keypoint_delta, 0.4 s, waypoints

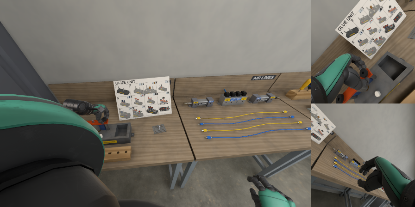R 344 484 119, 31 71 64, 12 -69 71, 19, tips 15 30 124, 24 64 125, 6 64 125, -10 40 66, -22 39 59. L -308 504 457, 0 100 -1, -15 -1 -99, 29, tips 15 -24 124, 23 -68 124, 6 -69 125, -10 -40 63, -21 -39 57. Base. Head 34 40. Camera 668, 0 64 77, 100 0 0

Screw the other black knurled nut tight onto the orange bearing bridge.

R500500500500503497501497503r500500500l500500500 L500499500534500519461499485t500496500i500502500m500505500r500500503l500500503 B500500500 E496501
